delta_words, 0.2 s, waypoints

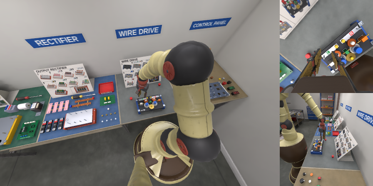R 23 762 428, 0 100 1, 89 0 -45, 40. Base. Camera 1730, 0 86 51, 100 0 0

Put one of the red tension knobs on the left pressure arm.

R left 20 ccw 9 B500500500
